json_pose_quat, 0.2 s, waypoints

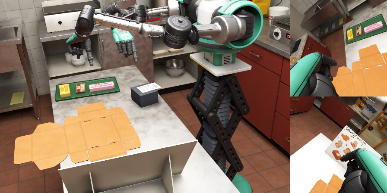R 432 48 362, -7 11 -99, -9 99 12, 72, tips 15 -12 123, 16 105 124, 6 43 74, -10 40 67, -21 39 60. L 630 54 391, 0 1 -100, -33 94 0, 70, tips 15 12 123, 15 -103 125, 6 -44 75, -10 -40 67, -21 -39 60. Base. Camera 749 1283 842, -25 -85 -47, -95 32 -6
{"right": {"position": [0.432, 0.048, 0.362], "rotation": [0.032, 0.046, -0.997, -0.057], "gripper": 0.072, "thumb": [0.015, -0.012, 0.123], "index": [0.016, 0.105, 0.124], "middle": [0.006, 0.043, 0.074], "ring": [-0.010, 0.040, 0.067], "little": [-0.021, 0.039, 0.060]}, "left": {"position": [0.630, 0.054, 0.391], "rotation": [0.003, -0.169, 0.986, 0.003], "gripper": 0.070, "thumb": [0.015, 0.012, 0.123], "index": [0.015, -0.103, 0.125], "middle": [0.006, -0.044, 0.075], "ring": [-0.010, -0.040, 0.067], "little": [-0.021, -0.039, 0.060]}, "base": [0.000, 0.000, 0.000]}

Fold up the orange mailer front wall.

{"right": {"position": [0.432, 0.049, 0.350], "rotation": [0.032, 0.046, -0.997, -0.056], "index": [0.016, 0.106, 0.124], "little": [-0.021, 0.038, 0.060]}, "left": {"position": [0.630, 0.055, 0.378], "rotation": [0.002, -0.169, 0.986, 0.002], "thumb": [0.015, 0.012, 0.124], "index": [0.015, -0.105, 0.124]}}
